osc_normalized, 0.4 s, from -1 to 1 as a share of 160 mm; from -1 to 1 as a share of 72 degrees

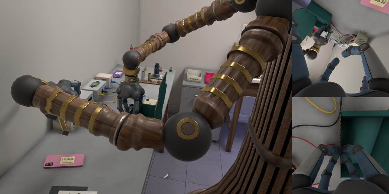R 558 -66 855, 0 0 -100, -66 75 0, 12, tips 0 -16 179, 16 0 179, 0 16 179, -16 0 179. L 702 235 1039, -4 -84 -53, 26 51 -82, 17, tips 0 19 163, 146 0 157, 0 -18 163, -146 0 158. Base. Camera 334 1026 1465, 12 -90 -42, -99 -16 5

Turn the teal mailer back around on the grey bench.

[0.000, 0.000, 0.000, 0.000, 0.000, 0.000, 1.00, 0.000, 0.010, -0.007, -0.010, 0.000, -0.008, 0.000, -0.006, -0.003, 0.011, -0.001, -0.010, 0.000, 0.000, 0.000, 0.000, 0.000, 0.000, 0.82, 0.000, 0.000, 0.000, 0.000, 0.000, 0.000, 0.000, 0.000, 0.000, 0.000, 0.000, 0.000, 0.000, 0.000, 0.000]
